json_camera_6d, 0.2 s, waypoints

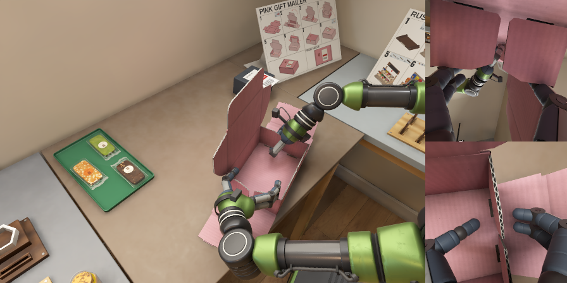R 201 10 929, -29 38 88, 56 -68 48, 47, tips 0 -32 129, 12 31 130, -12 32 131. L 111 100 752, 51 -43 74, -86 -31 41, 100, tips 0 59 146, 12 -58 146, -12 -58 147. Base. Camera 692, 1 -70 -72
{"right": {"position": [0.201, 0.010, 0.929], "rotation": [-0.774, -0.633, 0.012, 0.561, -0.676, 0.478], "gripper": 0.047, "thumb": [0.000, -0.032, 0.129], "index": [0.012, 0.031, 0.130], "middle": [-0.012, 0.032, 0.131]}, "left": {"position": [0.111, 0.100, 0.752], "rotation": [-0.051, 0.850, 0.525, -0.857, -0.307, 0.414], "gripper": 0.100, "thumb": [0.000, 0.059, 0.146], "index": [0.012, -0.058, 0.146], "middle": [-0.012, -0.058, 0.147]}, "base": [0.000, 0.000, 0.000]}

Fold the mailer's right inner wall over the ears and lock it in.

{"right": {"position": [0.201, 0.010, 0.929], "rotation": [-0.774, -0.633, 0.013, 0.561, -0.677, 0.478], "gripper": 0.047, "thumb": [0.000, -0.032, 0.129], "index": [0.012, 0.031, 0.130], "middle": [-0.012, 0.032, 0.131]}, "left": {"position": [0.114, 0.107, 0.758], "rotation": [-0.012, 0.858, 0.513, -0.852, -0.277, 0.444], "gripper": 0.100, "thumb": [0.000, 0.060, 0.145], "index": [0.012, -0.056, 0.147], "middle": [-0.012, -0.058, 0.147]}, "base": [0.000, 0.000, 0.000]}
